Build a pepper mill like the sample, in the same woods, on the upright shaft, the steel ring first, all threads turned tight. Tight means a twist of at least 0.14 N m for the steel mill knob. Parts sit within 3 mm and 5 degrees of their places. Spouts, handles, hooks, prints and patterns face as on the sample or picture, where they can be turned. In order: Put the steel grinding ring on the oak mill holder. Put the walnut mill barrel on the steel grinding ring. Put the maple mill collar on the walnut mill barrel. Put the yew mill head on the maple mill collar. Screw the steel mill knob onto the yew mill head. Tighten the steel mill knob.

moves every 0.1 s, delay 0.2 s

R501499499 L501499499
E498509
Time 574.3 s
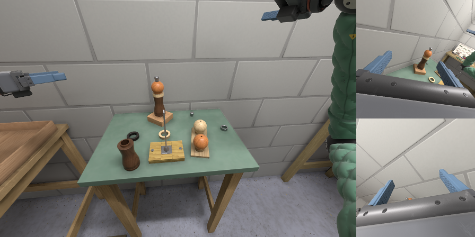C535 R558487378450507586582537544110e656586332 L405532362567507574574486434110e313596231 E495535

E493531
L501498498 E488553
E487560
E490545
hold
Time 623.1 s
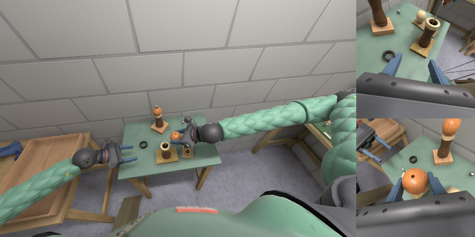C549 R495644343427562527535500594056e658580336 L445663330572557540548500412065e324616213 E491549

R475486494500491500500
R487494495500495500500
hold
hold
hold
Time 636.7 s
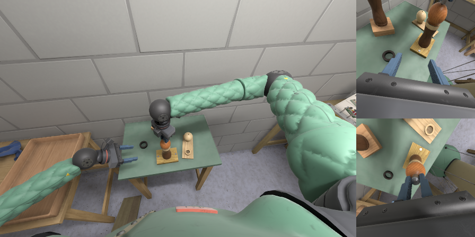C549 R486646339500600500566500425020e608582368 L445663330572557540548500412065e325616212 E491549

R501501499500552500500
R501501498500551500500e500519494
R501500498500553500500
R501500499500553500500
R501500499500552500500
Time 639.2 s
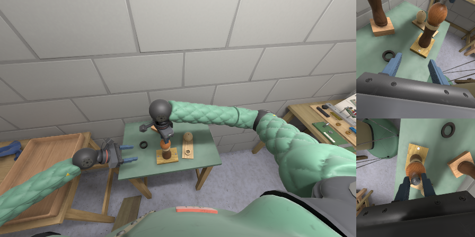C549 R486646339500600500442500581028e607622351 L445663330572557540548500412065e325616213 E491549

R501498499500449500500e502474515
R501498499500447500500
R501499499500447500500
R501499499499446500500
R502498499499446500500e501475512
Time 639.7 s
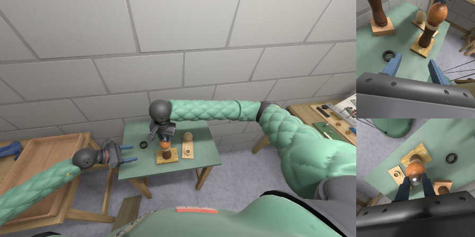C549 R486646339500600500401500514028e608613356 L445663330572557540548500412065e325616212 E491549

R502498499500447500500
R501499499500447501500
R501499499500446500500
R501498500500446500500e498476510
R501498499500446500500
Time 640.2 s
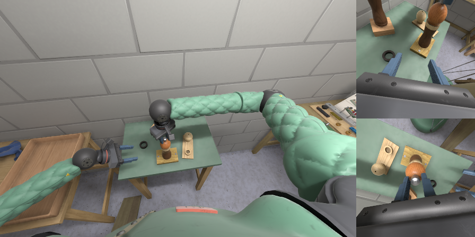C549 R486646339500600500434500425028e609601362 L445663330572557540548500412065e325616212 E491549

R501499499500446500500
R501499498500445500500
R501498499500446500500
R502499499500447500500e497480507
R501499499500446500500
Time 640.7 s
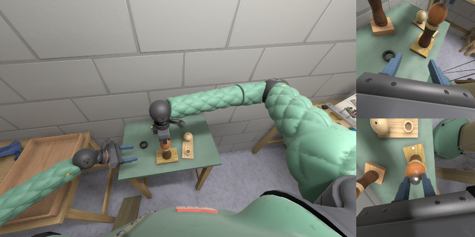C549 R486646339500600501527500404028e608589366 L445663330572557540548500412065e325616212 E491549

R501498499500446500500
R501498499500446500500
R501499499500446500500
R501499499500446500500e496480506
R502499499500446500500
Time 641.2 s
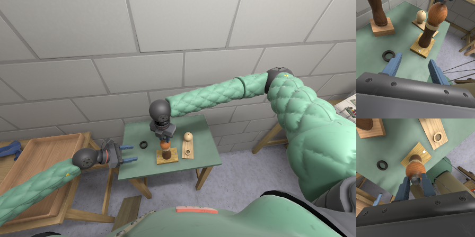C549 R486646339500600500595500470028e607579369 L445663330572557540548500412065e325616212 E491549

R502498499500447500500
R501499499500446500500
R501498499500447500500
R501499499500447500500
R501499499500446500500e493482504
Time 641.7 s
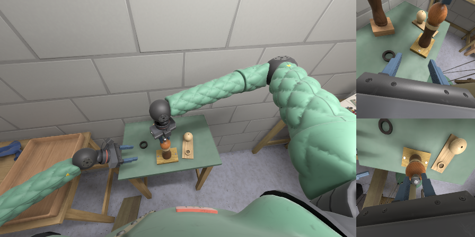C549 R486646339500600500577500564028e605569372 L445663330572557540548500412065e325616212 E491549

R501499499500450500500
R501498499499469500500
R501498499499489500500
hold
R502499499500500500472
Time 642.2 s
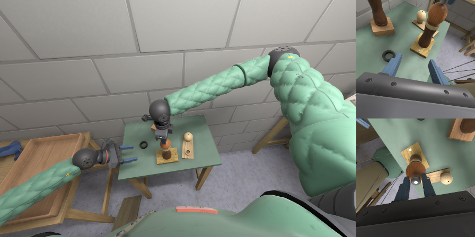C549 R486646339500600499510500600028e603561373 L446663330572557540548500412065e326616212 E491549

hold
hold
hold
R501499499501504501500
R501499499501523501500
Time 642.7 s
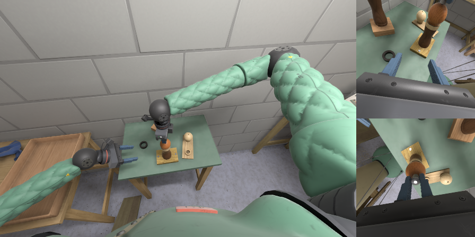C549 R486646339500600499509501600020e603561373 L446663330572557540548500412065e325616212 E491549

R501499499500544500500
R501499499500553500500
R501499499500556500500e501517497
R501499499500556500500
R501499499500555500500
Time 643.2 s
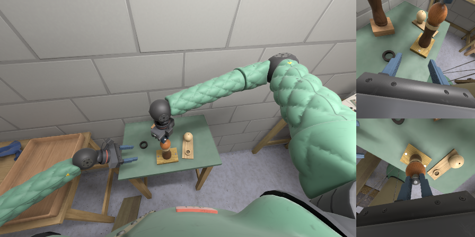C549 R486646339500600500567501575020e605566372 L446663330572557540548500412065e325616212 E491549

R501499499500554500500
R501499499500555500500
R501499499500556500500
R502499499500556500500e501518495
R501499499500556500500
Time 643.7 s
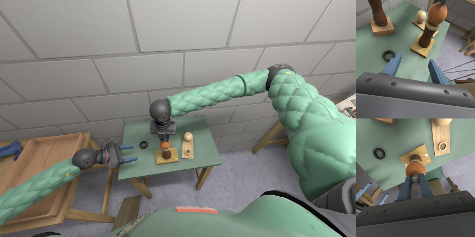C549 R486646339500600500598500482020e607576370 L445663330572557540548500412065e325616212 E491549

R501499499500556500500
R501499499500556499500
R501499499500556500500e500519495
R501499498500556500500
R501499498500555500500
